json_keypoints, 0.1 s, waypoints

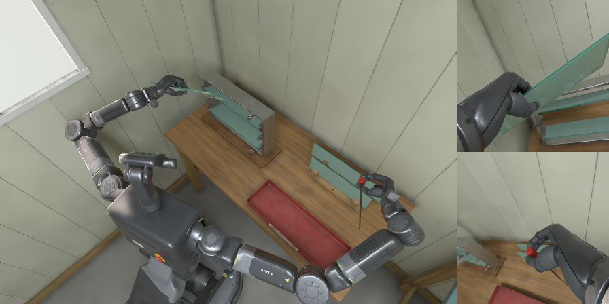R 458 -581 369, 26 79 -56, 95 -31 0, 14, tips 15 33 124, 23 61 126, 6 63 125, -10 43 56, -22 42 51. L 551 208 409, 56 -40 -73, -79 3 -62, 0, tips 16 -37 124, 21 -53 125, 4 -51 126, -12 -50 120, -27 -48 109. Base. Camera -104 -483 1260, 44 35 -83, 49 -87 -10
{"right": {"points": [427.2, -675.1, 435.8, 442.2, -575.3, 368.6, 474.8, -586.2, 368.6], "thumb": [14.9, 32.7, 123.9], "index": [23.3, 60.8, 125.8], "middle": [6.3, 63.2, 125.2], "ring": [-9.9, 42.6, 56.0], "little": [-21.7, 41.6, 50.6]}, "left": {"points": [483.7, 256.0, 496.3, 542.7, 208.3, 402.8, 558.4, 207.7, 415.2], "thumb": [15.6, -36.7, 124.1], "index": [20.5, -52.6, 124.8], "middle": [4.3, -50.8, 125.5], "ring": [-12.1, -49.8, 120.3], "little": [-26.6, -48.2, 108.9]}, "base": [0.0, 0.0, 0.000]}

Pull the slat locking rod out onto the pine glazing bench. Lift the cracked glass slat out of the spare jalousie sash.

{"right": {"points": [441.6, -622.5, 383.8, 459.7, -537.1, 300.9, 479.0, -543.5, 301.0], "thumb": [17.5, 56.3, 114.5], "index": [21.1, 46.3, 120.5], "middle": [5.2, 50.6, 119.9], "ring": [-10.0, 42.8, 55.8], "little": [-21.1, 41.2, 51.5]}, "left": {"points": [493.7, 275.9, 532.9, 547.8, 228.3, 436.5, 564.2, 227.9, 447.9], "thumb": [16.7, -60.7, 114.0], "index": [20.6, -42.8, 120.4], "middle": [4.6, -45.3, 122.5], "ring": [-12.0, -49.3, 120.1], "little": [-26.6, -48.1, 108.8]}, "base": [-0.4, -0.2, 0.000]}
